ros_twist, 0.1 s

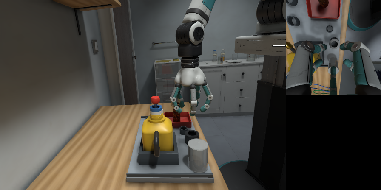R 536 148 171, -1 0 -100, -32 95 0, 68, tips 0 -42 146, 40 -13 146, 24 34 146, -25 34 146, -39 -13 146. Camera 803 677 415, -17 -94 -30, -97 21 -9

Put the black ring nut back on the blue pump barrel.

twist: {linear: {x: -0.016, y: -0.005, z: -0.089}, angular: {x: -0.01, y: 0.00, z: 0.74}}
gripper: {position: 0.068}
thumb: {thumb_x: 0.000, thumb_y: 0.000, thumb_z: 0.000}
index: {index_x: 0.000, index_y: 0.000, index_z: 0.000}
middle: {middle_x: 0.000, middle_y: 0.000, middle_z: 0.000}
ring: {ring_x: 0.000, ring_y: 0.000, ring_z: 0.000}
little: {little_x: 0.000, little_y: 0.000, little_z: 0.000}
